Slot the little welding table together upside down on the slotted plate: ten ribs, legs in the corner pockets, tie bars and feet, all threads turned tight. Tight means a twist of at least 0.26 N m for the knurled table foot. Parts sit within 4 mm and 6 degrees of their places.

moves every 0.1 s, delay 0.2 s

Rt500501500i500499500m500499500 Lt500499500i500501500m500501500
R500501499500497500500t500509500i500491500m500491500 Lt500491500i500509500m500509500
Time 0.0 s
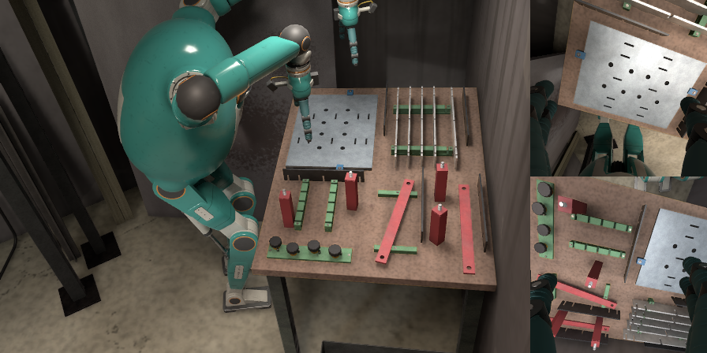C543 R491739559501600500494500600126t500425646i512574647m488574647e438676506 L530744641500600499507499400126t500575645i512426647m488426647e492696705

R499502498500492500500t500512500i500488500m500488500 Lt500488500i500512500m500512500
R498504496500486500500t500511499i500489499m500489499 Lt500489500i500511500m500511500
R497507493500480500500t500508499i500490499m500490499 Lt500492500i500511500m500511500
R495510491500475500500t500506500i500489500m500489500 Lt500494500i500511500m500511500
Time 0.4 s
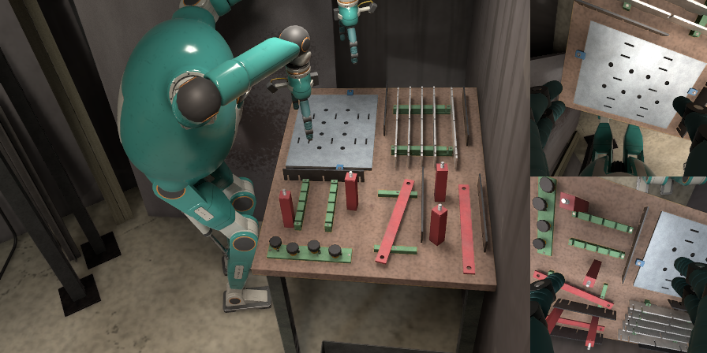C543 R491740558501600500485500599111t500435646i512563647m488563647e438677505 L530744641500600499507499400111t500565646i512436647m488436647e492696705

R495511489500472500500t500506500i500488500m500488500 Lt500494500i500511500m500511500
R495511489500473500500t500506500i500488500m500488500 Lt500494500i500511500m500511500
R496510491499476500500t500507500i500488500m500488500 Lt500493500i500511500m500511500
R497507494499481500500t500508500i500488500m500488500 Lt500492500i500511500m500511500
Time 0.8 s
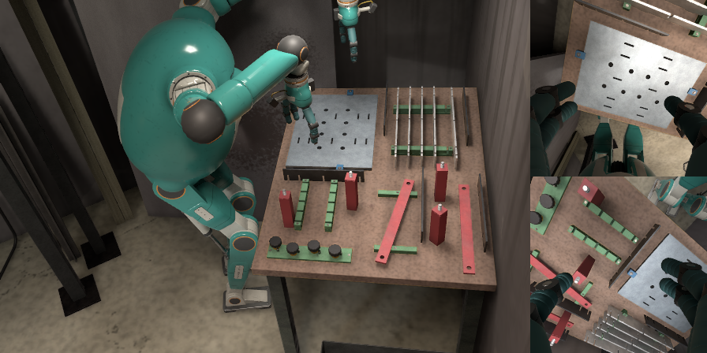C543 R489744554501600501449500586089t500444646i512550647m488550647e439686499 L530744641500600499507499400090t500557646i512449647m488449647e492696705

R498504496500486500500t500509500i500488500m500488500 Lt500492500i500511500m500511500
R498502498500491500500t500509500i500488500m500488500 Lt500491500i500512500m500512500
Rt500509500i500495500m500495500 Lt500491500i500512500m500512500
Rt500509500i500495500m500495500 Lt500491500i500512500m500512500
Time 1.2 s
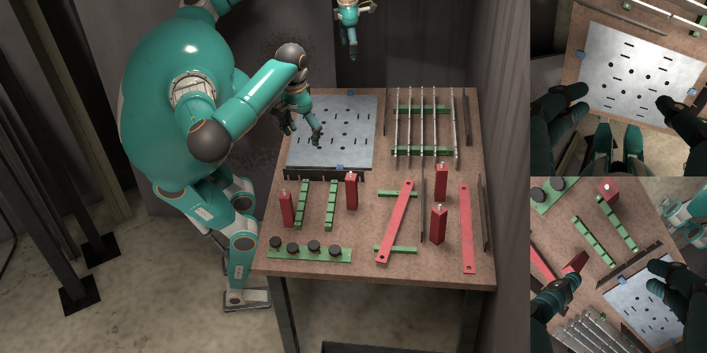C543 R488747552501600500429500570065t500453646i512535647m488535647e440696494 L530744641500600499507499400068t500547646i512463647m488463647e492696705

Rt500512500i500496500m500496500 Lt500489500i500513500m500513500
Rt500501500i500499500m500499500 Lt500488500i500513500m500513500
Rt500510498i500490498m500490498 Lt500487499i500506499m500506499
Rt500505500i500499500m500499500 Lt500487499i500506499m500506499
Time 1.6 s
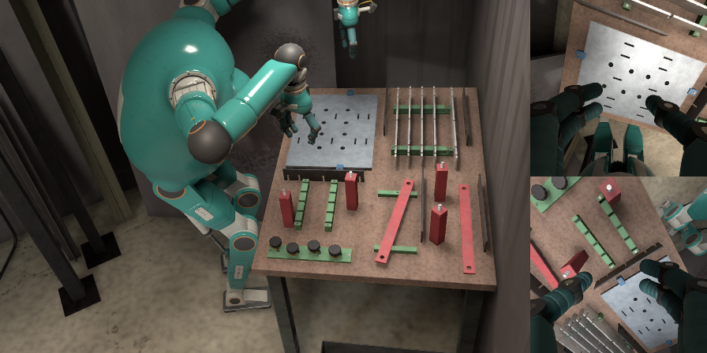C543 R487747552501600500427501569049t500464646i512530647m488530647e440697494 L530744641500600499507499400045t500537646i512475647m488475647e492696705

Rt500512497i500492498m500492498 Lt500487500i500504500m500504500 B500499500
Rt500501501i500503501m500503501 Lt500497499i500504499m500504499 B500495500
Rt500499501 Lt500487495i500513496m500513496 B500490500
Lt500496499i500502499m500502499 B501485500
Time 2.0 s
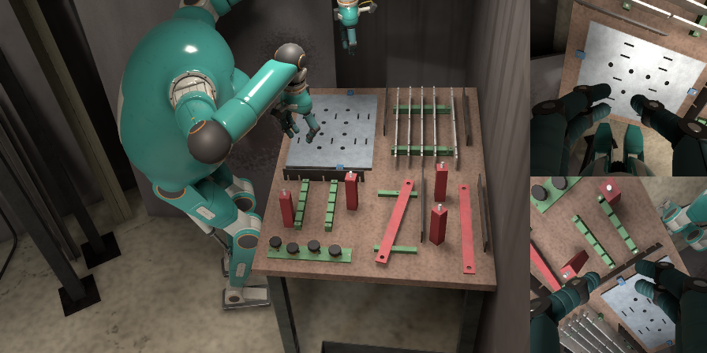C543 R487747551501600500428501569033t500474644i512523645m488523645e440697494 L530744641500600499507499400018t500520646i512485647m488485647e492696704

Lt500486495i500508497m500508497 B501481500
R501500499 Lt500502502i500494502m500494502 B501477500
Lt500498500i500501500m500501500 B501474500
Lt500506503i500494502m500494502 B501470500
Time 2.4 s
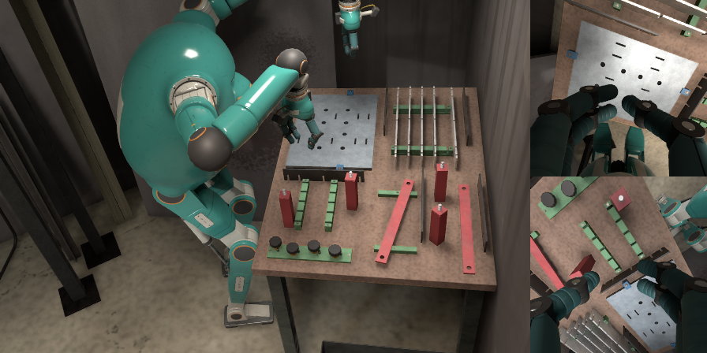C543 R488747546501600500428501569039t500471646i512527647m488527647e441697488 L531744635500600499507499400004t500512643i512491644m488491644e493696699

Lt500504502 B501467500
B501466500
Li500498501m500498501 B501464500
B501463501
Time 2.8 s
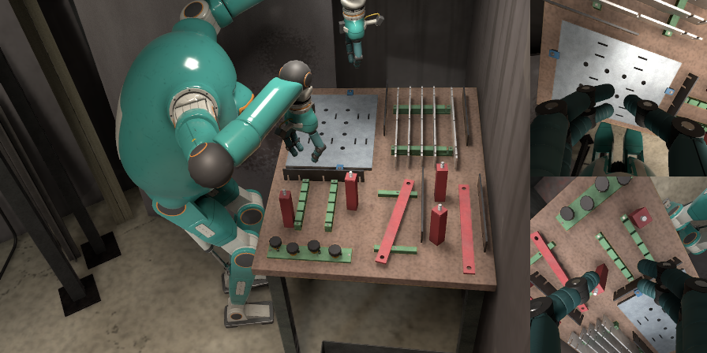C543 R490747531501600500428501569039t500471646i512527647m488527647e442697475 L532744620500600499507499400010t500515645i512487646m488487646e494696686

B501463501
B501464500
B501465500
B502466500
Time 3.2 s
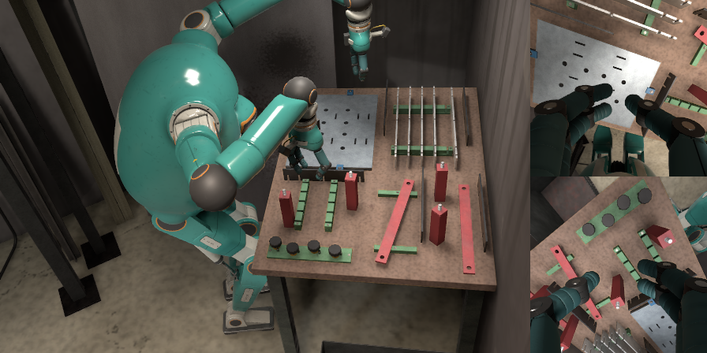C543 R491747515501600500427501569039t500471646i512527647m488527647e444697459 L534744604500600499508499400013t500515645i512486647m488486647e495696670

B501468500
B501471500
B501475500
B501479500
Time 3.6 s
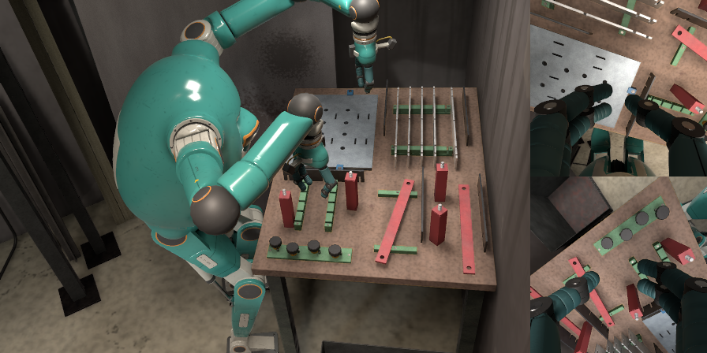C543 R493747500501600500427501569039t500471646i512527647m488527647e445697444 L535744589500600500508500400013t500515645i512486647m488486647e497696655

B500483500
B500487500
B500492500
hold
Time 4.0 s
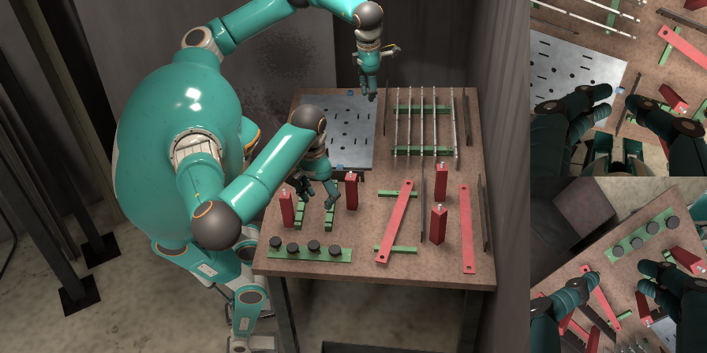C543 R494747491501600500427501569039t500471646i512527647m488527647e446697434 L536744581500600500508500400013t500515645i512486647m488486647e498696645

hold
hold
hold
hold
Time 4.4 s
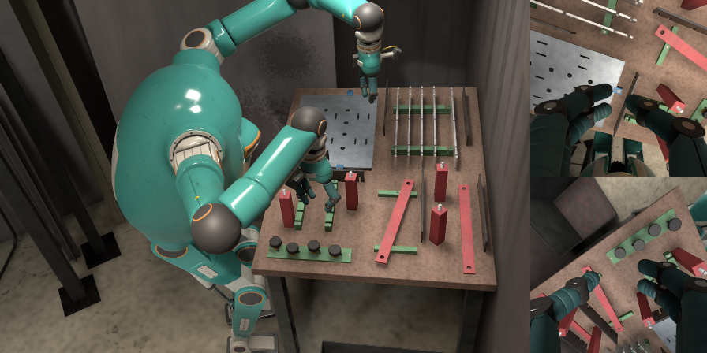C543 R494747490501600500427501569039t500471646i512527647m488527647e446697432 L536744580500600499508499400013t500515645i512486647m488486647e498696643

L502509502500494500500
L505518508500487500500
L510526516499480500500
L514531522499475500500
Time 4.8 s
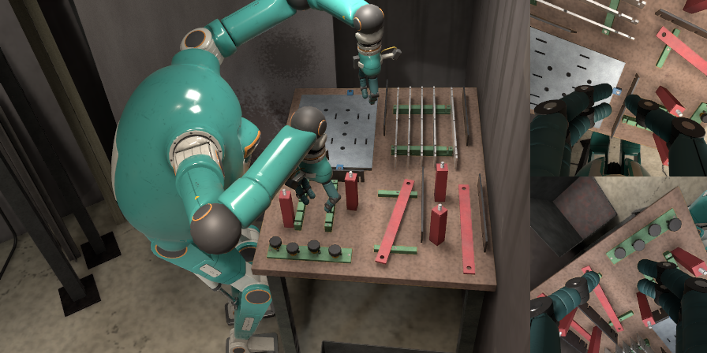C543 R494747490501600500427501569039t500471646i512527647m488527647e446697432 L537747580500600499514499401013t500515645i512486647m488486647e498697644

L518534528499472500500
L520534531500470499500
L521533532500470499500
L521534533499470499500
